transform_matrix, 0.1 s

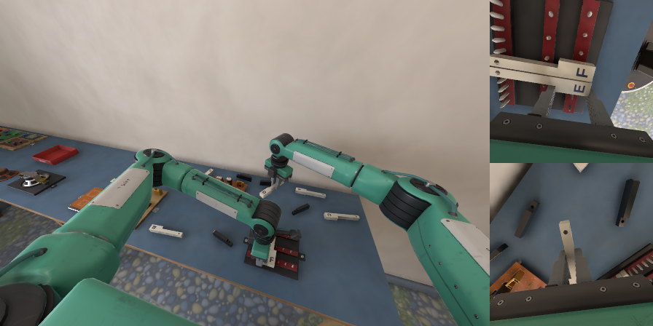R 672 41 104, 0 0 -100, -56 -83 0, 12. L 399 43 34, -1 0 -100, -100 0 1, 49. Base. Camera 139 26 624, 76 22 -61, 28 -96 0
right matrix: 0.829 -0.559 0.004 0.672 -0.559 -0.829 0.002 0.041 0.003 -0.004 -1.000 0.104; gripper: 0.012
left matrix: -0.001 -1.000 -0.014 0.399 -1.000 0.001 -0.004 0.043 0.004 0.014 -1.000 0.034; gripper: 0.049
base: 0.000 0.000 0.000

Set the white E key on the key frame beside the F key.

right gripper: 0.000
left matrix: -0.003 -1.000 -0.013 0.399 -1.000 0.003 -0.006 0.044 0.006 0.013 -1.000 0.032; gripper: 0.039
